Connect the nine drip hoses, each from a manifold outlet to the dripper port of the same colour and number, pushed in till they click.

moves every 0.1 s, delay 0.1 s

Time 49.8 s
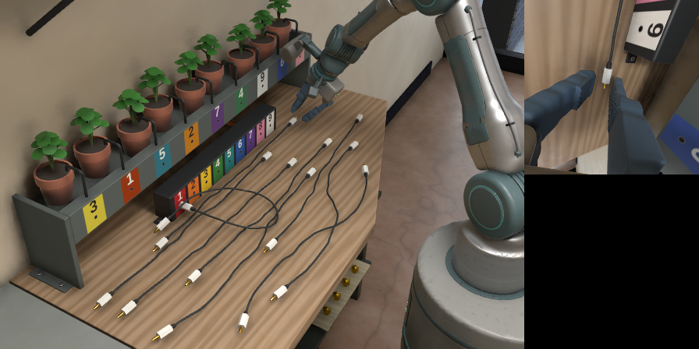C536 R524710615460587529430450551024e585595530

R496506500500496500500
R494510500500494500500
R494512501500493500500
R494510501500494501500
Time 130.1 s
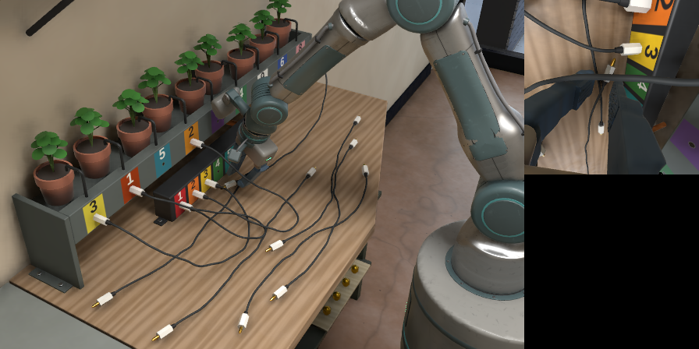C536 R485711544470590531437456565024e568587495

R496506501497498503500
R494510501495496505500
R492511502494496506500
R493510502496497505500
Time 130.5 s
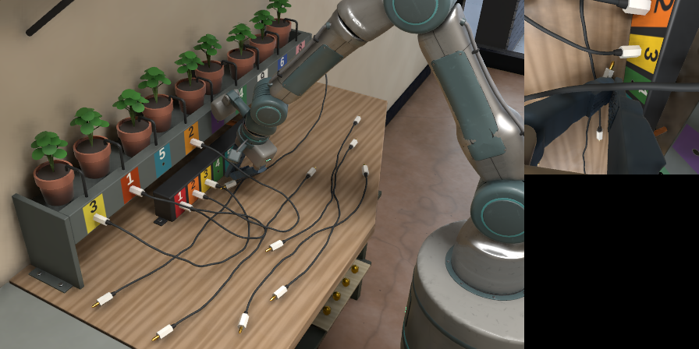C536 R484713545466590527437457565000e566588497

R495509503
R497508501
R499505500
R503502498
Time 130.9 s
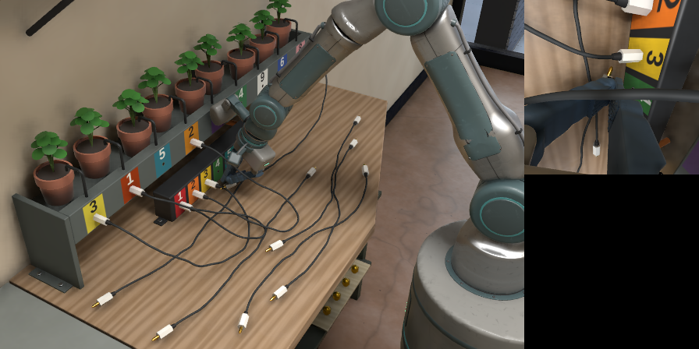C536 R481717546461589523437456564000e564591501

R509500495
R513499492
R515499491
R511497493500500500510
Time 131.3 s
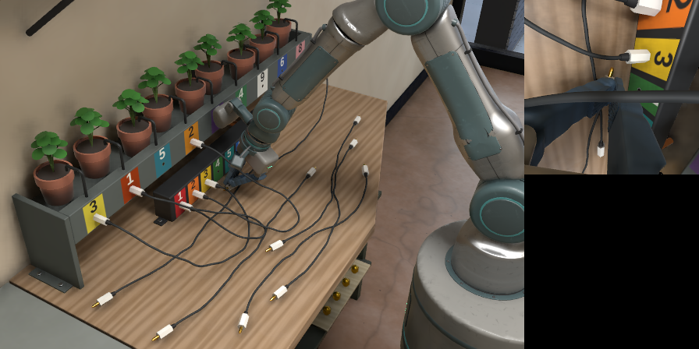C536 R484718544461589523437456564000e565590500

R505493497500500500509
R500492500
hold
hold
